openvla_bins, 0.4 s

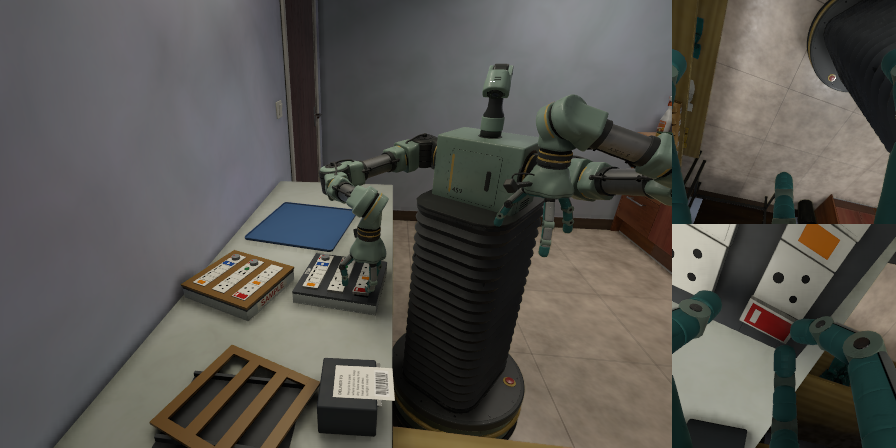R 83 166 1010, 0 90 44, 97 11 -23, 42, tips 0 -58 147, 12 7 146, -12 8 146. L 434 18 799, 1 90 43, -70 -30 65, 142, tips 0 82 147, 71 -41 147, -71 -41 147. Base. Camera 658, -1 -90 -43

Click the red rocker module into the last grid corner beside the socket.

127 128 128 128 128 128 74 128 128 128 128 128 128 128 128 128 128 128 128 128 128 128 255 128 128 128 128 128 128 128 128 128 128 128 128
